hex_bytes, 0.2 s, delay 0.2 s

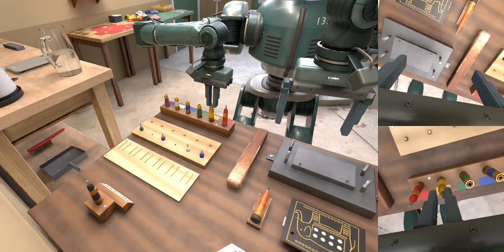R 61 351 575, 0 100 0, -83 0 57, 13. L 236 256 327, 0 100 0, -93 0 37, 110. Base. Camera 455, -3 61 79, 100 5 0

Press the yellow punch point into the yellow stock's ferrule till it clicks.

8298087EB800800800D0D800800800800800800000800800800
